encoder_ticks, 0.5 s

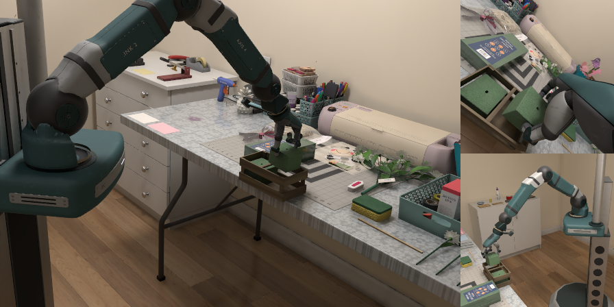R joints -43 46 89 8 -2, 536 459 130, 1 -2 -100, 71 70 -1, 39, tips 15 10 120, 15 82 118, 6 45 64. Torso joints 623. Camera 459 -925 655, -6 93 -37, 100 8 5
1562,2575,3056,2143,2021,39,15,10,120,15,82,118,6,45,64,623

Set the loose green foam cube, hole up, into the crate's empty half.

1562,2624,3051,2100,2026,24,16,13,119,15,79,118,6,45,64,623
